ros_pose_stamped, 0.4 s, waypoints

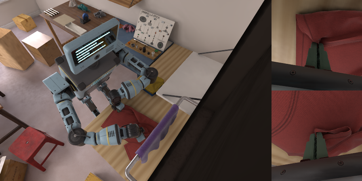R 602 -39 808, 5 37 -93, -96 29 7, 3. L 334 -20 798, 0 0 -100, 99 11 0, 3. Base. Camera 848 -311 1854, -42 40 -81, 73 68 -4
right_pose: {position: {x: 0.6016, y: -0.0391, z: 0.8082}, orientation: {x: -0.581, y: 0.791, z: 0.139, w: 0.131}}
right_gripper: {position: 0.0029}
left_pose: {position: {x: 0.3341, y: -0.0195, z: 0.7979}, orientation: {x: 0.668, y: 0.744, z: 0.002, w: 0.001}}
left_gripper: {position: 0.0027}
base: {forward: 0.0000, left: 0.0000, turn_left: 0.000}

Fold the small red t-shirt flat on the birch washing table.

right_gripper: {position: 0.0053}
left_pose: {position: {x: 0.3299, y: -0.0157, z: 0.8088}, orientation: {x: 0.668, y: 0.744, z: 0.001, w: 0.000}}
left_gripper: {position: 0.0055}
base: {forward: -0.0002, left: 0.0000, turn_left: 0.000}
